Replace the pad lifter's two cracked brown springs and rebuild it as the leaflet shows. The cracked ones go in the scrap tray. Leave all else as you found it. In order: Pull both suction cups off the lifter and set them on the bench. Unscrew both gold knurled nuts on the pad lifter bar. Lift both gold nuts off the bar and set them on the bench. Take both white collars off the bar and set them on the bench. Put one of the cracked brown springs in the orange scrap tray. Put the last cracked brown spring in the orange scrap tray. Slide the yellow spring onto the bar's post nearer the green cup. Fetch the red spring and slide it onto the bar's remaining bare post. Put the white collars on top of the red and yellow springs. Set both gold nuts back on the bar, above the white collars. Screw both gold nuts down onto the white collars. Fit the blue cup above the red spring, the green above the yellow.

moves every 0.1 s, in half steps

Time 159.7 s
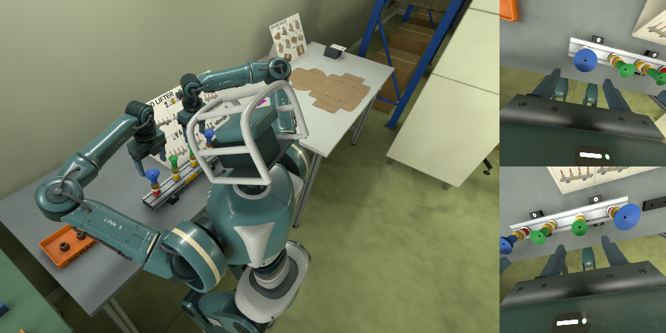C546 R460675460499600501556500583072e532617484 L431675418499600501557499582079e405632348

R555438474 L545438458498500500500
R544464478 L538464465
R530486486 L524484477
R513496494 L510496489
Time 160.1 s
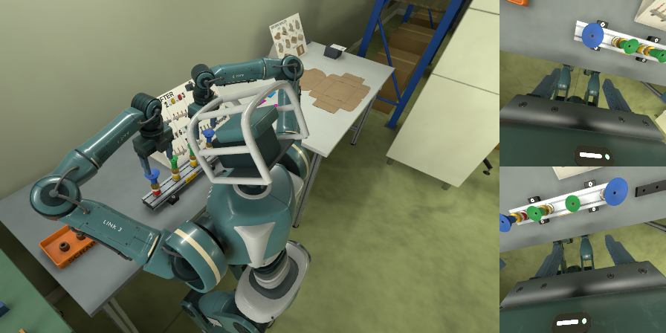C546 R470665456499600501556500583080e541614483 L439665411499600501557500582079e407627345

hold
hold
hold
hold
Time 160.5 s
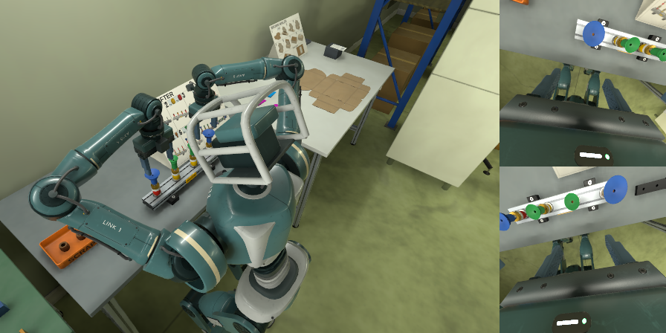C546 R470665456499600501556500583080e541614483 L439665410500600500557500582079e407627344

hold
hold
hold
hold
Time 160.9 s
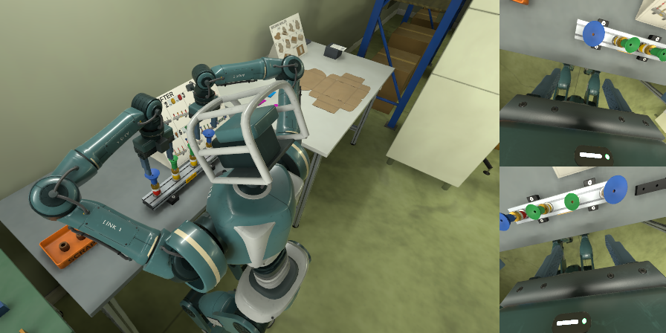C546 R470665456499600501556500583080e541614483 L439665410500600500557500582079e407627344

hold
hold
hold
hold
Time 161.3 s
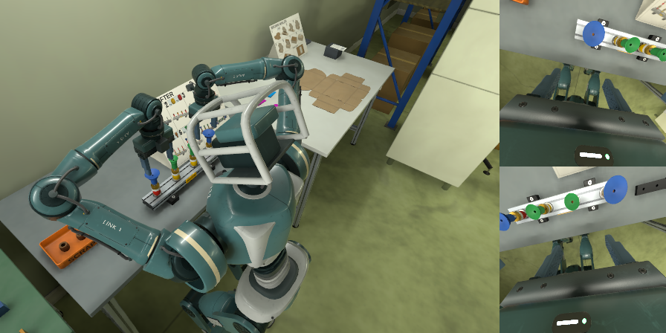C546 R470665456499600501556500583080e541614483 L439665410500600500557500582079e407627344

done
